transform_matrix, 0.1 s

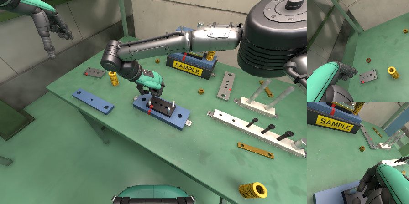R 483 8 74, 1 0 -100, 24 -97 1, 5, tips 17 31 106, 19 59 103, 7 44 74, -10 41 66, -21 39 60. L 517 283 261, -1 0 -100, -100 0 1, 96, tips 15 12 123, 21 -106 124, 4 -106 125, -13 -107 122, -28 -104 102. Base. Head 0 44. Camera 137 0 460, 62 0 -79, 0 -100 0
right matrix: 0.971 0.239 0.012 0.483 0.239 -0.971 -0.004 0.008 0.010 0.006 -1.000 0.074; gripper: 0.005; thumb: 0.017 0.031 0.106; index: 0.019 0.059 0.103; middle: 0.007 0.044 0.074; ring: -0.010 0.041 0.066; little: -0.021 0.039 0.060
left matrix: -0.001 -1.000 -0.007 0.517 -1.000 0.001 -0.003 0.283 0.003 0.007 -1.000 0.261; gripper: 0.096; thumb: 0.015 0.012 0.123; index: 0.021 -0.106 0.124; middle: 0.004 -0.106 0.125; ring: -0.013 -0.107 0.122; little: -0.028 -0.104 0.102
base: 0.000 0.000 0.000
head: 0.001 0.771

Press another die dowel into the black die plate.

right matrix: 0.971 0.240 0.002 0.483 0.240 -0.971 0.001 0.008 0.002 -0.001 -1.000 0.061; gripper: 0.008; thumb: 0.018 0.031 0.106; index: 0.017 0.065 0.110; middle: 0.006 0.044 0.074; ring: -0.010 0.040 0.066
left matrix: -0.001 -1.000 -0.009 0.519 -1.000 0.001 -0.003 0.283 0.003 0.009 -1.000 0.261
